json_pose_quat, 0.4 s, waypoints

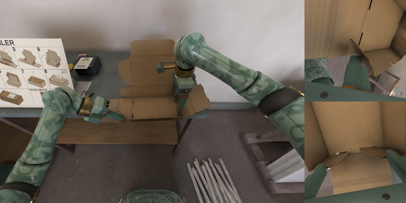R 519 -112 85, -2 0 -100, 100 9 -2, 109. L 435 140 41, 9 -73 -68, 6 -68 73, 0. Base. Head 0 52. Camera 183 1 466, 62 0 -78, 0 -100 0
{"right": {"position": [0.519, -0.112, 0.085], "rotation": [0.008, -0.676, -0.737, 0.009], "gripper": 0.109}, "left": {"position": [0.435, 0.140, 0.041], "rotation": [0.400, 0.915, 0.048, 0.029], "gripper": 0.000}, "base": [0.000, 0.000, 0.000], "head": [0.000, 0.901]}

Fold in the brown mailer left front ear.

{"right": {"position": [0.517, -0.113, 0.076], "rotation": [0.010, -0.676, -0.737, 0.014], "gripper": 0.110}, "left": {"position": [0.469, 0.080, 0.041], "rotation": [0.392, 0.919, 0.045, 0.025]}, "base": [0.000, 0.000, -0.001], "head": [-0.013, 0.906]}
